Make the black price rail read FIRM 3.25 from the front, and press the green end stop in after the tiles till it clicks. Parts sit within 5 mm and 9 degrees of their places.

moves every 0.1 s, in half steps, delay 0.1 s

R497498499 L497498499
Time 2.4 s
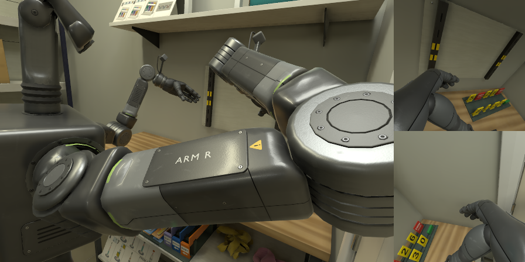C516 R559529380534565568585509448096t515488623i521606624m504606625r487607622l472604602e536518287 L496533489569557454445499417096t515512623i521394624m504394625r487393622l472396602e417574469

Rm500498500
Ri498500500m500481499r500489501l500498501
Ri496500500m500456485r500458494l502476507
Ri495500500m502444462r502436467l506446496
Rm502458456r503448447l507438468
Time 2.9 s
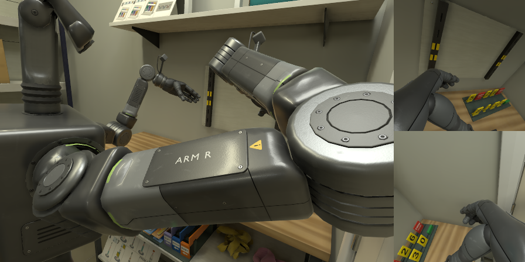C516 R559529380534565568585509448086t515488623i518605624m504573618r487578620l473590608e536518287 L496533489568557454445499417096t515512623i521394624m504394625r487393622l472396602e417574469

Ri498500500m502481468r502475456l504461454
Rl502488462
Rm500499494l500500484
Ri500499500m500500495r500501495l501501494
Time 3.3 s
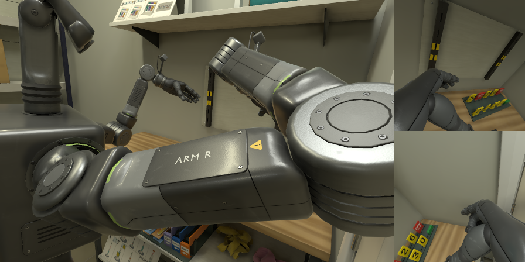C516 R559529380534565568585509448071t515488623i516605624m506543579r490539571l478539563e536518287 L496533489568557454445499417096t515512623i521394624m504394625r487393622l472396602e417574469

Rt500506501i499494501
R496498502t500511501i499489501
Rt500512501i500485501
Rt500513500i500486500
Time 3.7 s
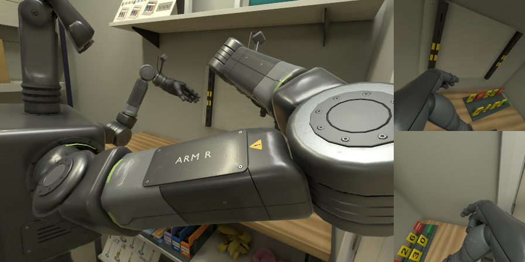C516 R559529380534565568585509448059t515496624i515596625m506543574r490540567l479539559e536518287 L496533489568557454445499417096t515512623i521394624m504394625r487393622l472396602e417574469

Rt500513500i500487500
Rt500513500i500488500
Rt500513500i500487500
Rt500512500i500488500
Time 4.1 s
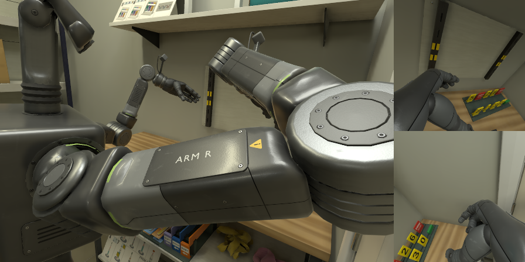C516 R559529380534565568585509448035t515511624i515579625m506543574r490540567l479539559e536518288 L496533489568557454445499417096t515512623i521394624m504394625r487393622l472396602e417574469

Rt500510500i500488500
R496496500t500509500i500495500
R496494500t500508500i500495500
Rt501510498i502488497m500500499r500500498l500500499
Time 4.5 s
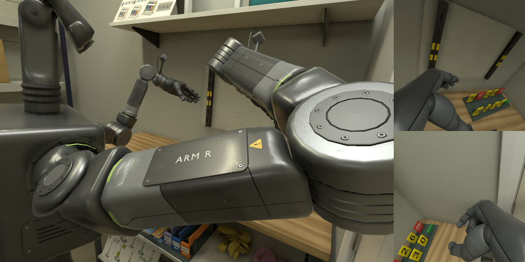C516 R559529380534565568585509448018t515522624i515568625m506543574r490540567l479539559e536518288 L496533489568557454445499417096t515512623i521394624m504394625r487393622l472396602e417574469

Rt500501500i500498500m500500501r500500499l500500501
Rt500505499i500495499m500500501l500499500
Rt501517495i502486495m500500498r500501498l500500499
Rt499499500i499502500m500501500r500500501l501500500 B500500501
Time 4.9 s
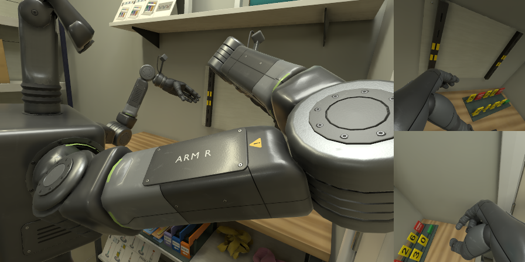C516 R559528380534565568585509448009t515528624i516563625m506543574r490540566l479539559e536517288 L496533489568557454445499417096t515512623i521394624m504394625r487393622l472396602e417574469

Ri499507502r500500501l500500501 B500500506
Rt499489503l500500501 B500501515
R497498499 B499502526
Rm500499500 B499503537
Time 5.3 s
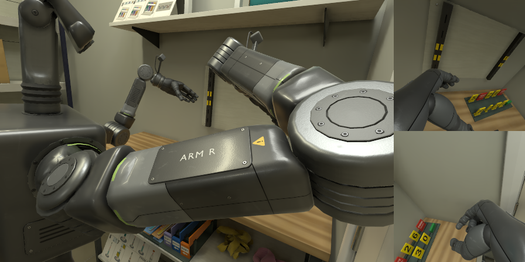C516 R558529383533565568586509450010t515529624i516564625m506544574r490540566l479539560e537517290 L494533490569557455446499416096t515512623i521394624m504394625r487393622l472396602e415574469

B499504547
B499505555
B498505563
B498505570
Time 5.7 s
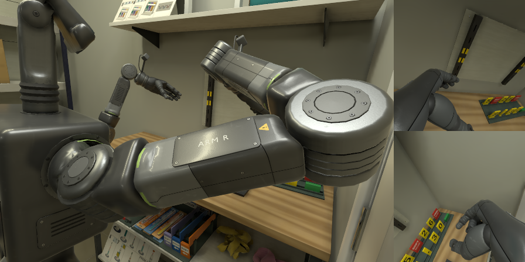C516 R551529404522565572592509463012t515527624i516565625m506543574r490540566l478539560e542517306 L471533500575557466459499409096t515512623i521394624m504394625r487393622l472396602e398574468

B498506577
B498507581
B498507583
B498506585
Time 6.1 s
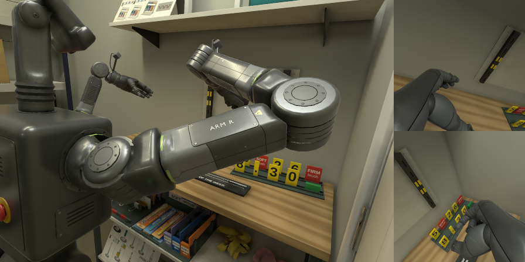C516 R536529428508565575598509481012t515527624i516565626m506543574r490540566l478539560e546517333 L439533508580557481477499403096t515512623i521394624m504394625r487393622l472396602e372574462

B498506586
B498506584
B498507582
B498506576
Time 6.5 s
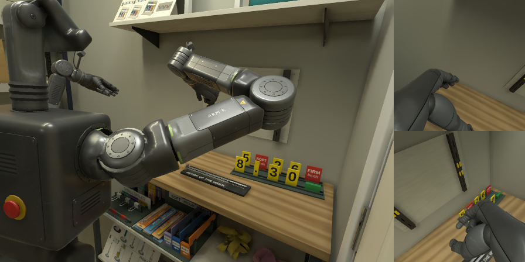C516 R508529458488565575599509508012t515527624i516565626m506543574r490540566l478539560e544517366 L393533508582557503504499400096t515512623i521394624m504394625r487393622l472396602e344574448

B498506571
B498505565
B499505558
B499504548
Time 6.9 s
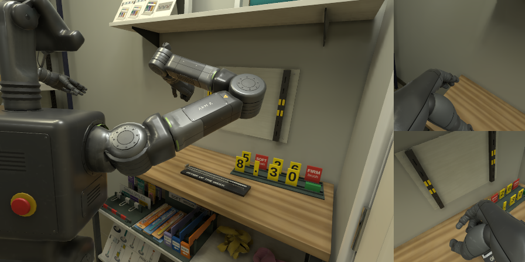C516 R485529473475565571596509526012t515527624i516565626m506543574r490540566l478539560e536517392 L363533502581556518522499402096t515512623i521394624m504394625r487393622l472396602e323574431

B499503540
B499502529
B500501519
hold
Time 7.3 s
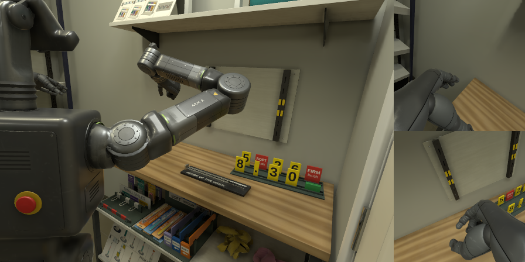C516 R468528481466565568592509537012t515527624i516565626m506543574r490540566l478539560e529517406 L344533494578556528534499406096t515512623i521394624m504394625r487393622l472396602e313574420

hold
hold
hold
hold
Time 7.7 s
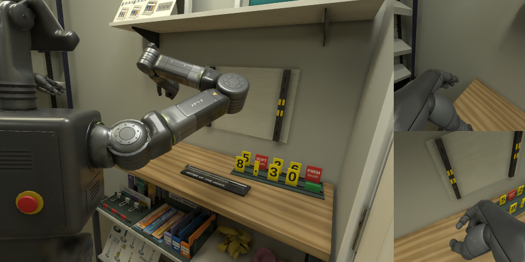C516 R468529481465565567592509538012t515527624i516565626m506543574r490540566l478539560e528517408 L343533494577557528535499406096t515512623i521394624m504394625r487393622l472396602e312574419

hold
R499498498
R503502501497498499500
R509508507495496498500
R516514513492492497500e511522500
R525522520492490497500e516534498
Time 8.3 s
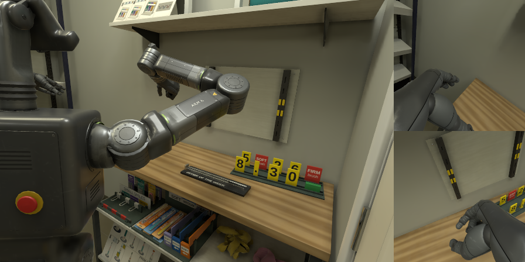C516 R468529482465567566592509539012t515527624i516565626m506543574r490540566l478539560e529518408 L343533494577557528535499406096t515512623i521394624m504394625r487393622l472396602e312574419

R536528524490486496500e518544497
R549538530486484493500e522548491
R560544532485482491500e524552486
R576554532484480487500e527558481
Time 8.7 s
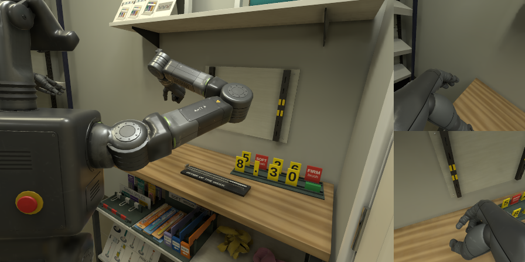C516 R473534485462571559589510545012t515527624i516565626m506543574r490540566l478539560e532525407 L343533494577557528535499406096t515512623i521394624m504394625r487393622l472396602e312574419

R592560530483480485500e530562473
R610568527484480481500e531562466
R627572520485480478500e532554452
R644576509485480474500e531550444 Le503502501
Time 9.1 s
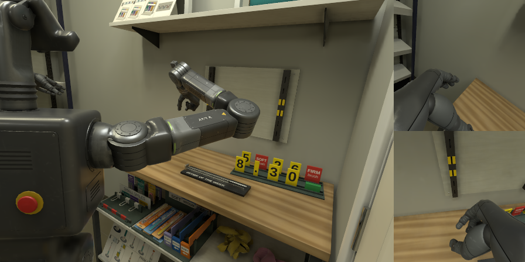C516 R491547492462582544582508556012t515527624i516565626m506543574r490540566l478539560e537537402 L343533494577557528535499406096t515512623i521394624m504394625r487393622l472396602e312574419

R658576496485480469500e526542436
R672574482485482463500e526532431
R681568468483482457500e522520426
R685558451481482454500
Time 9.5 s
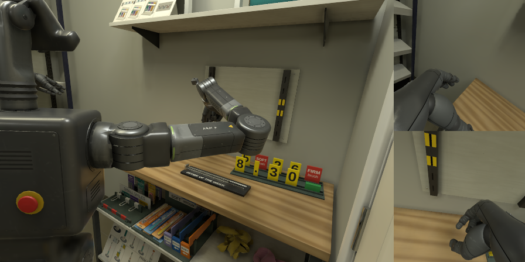C516 R521563491474592530575499566012t515527624i516565626m506543574r490540566l478539560e543545390 L343532494577557528535499406096t515512623i521394624m504394625r487393622l472396602e312574419

R686544438478484451500
R683532424478484451500e511494431
R676516413476486451500e508478430 Le498498496
R670500403474488452500e505464431
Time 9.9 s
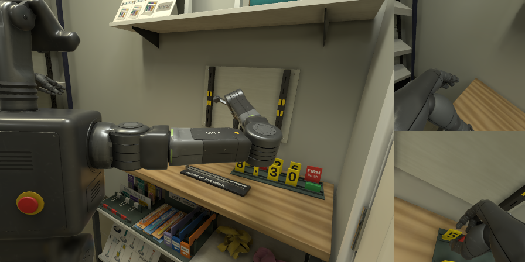C516 R558573480501599515565488575012t515527624i516565626m506543574r490540566l478539560e546546377 L343533494577557528535499406096t515512623i521394624m504394625r487393622l472396602e312575419

R663486397472488451500e501454439
R654466396472490453500e498452441
R619460411475490460500e495458457
R598456423478492466500e494464464
